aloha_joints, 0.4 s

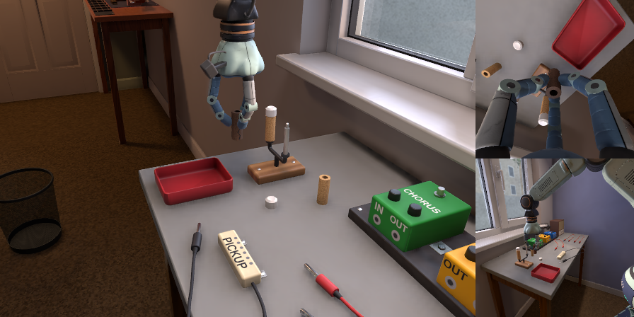R joints 0 35 83 -1 56 -89, 557 -2 145, -2 -2 -100, 0 100 -2, 15, tips 0 -17 146, 14 7 146, -11 6 146. Torso joints 288. Camera 221 -612 436, 43 77 -48, 87 -49 0
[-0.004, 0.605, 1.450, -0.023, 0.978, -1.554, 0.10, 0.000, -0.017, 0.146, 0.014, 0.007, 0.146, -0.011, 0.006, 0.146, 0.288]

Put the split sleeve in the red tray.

[-0.063, 0.566, 1.730, -0.036, 0.761, -1.482, 0.00, 0.000, -0.003, 0.139, 0.000, -0.004, 0.137, 0.002, -0.003, 0.138, 0.288]
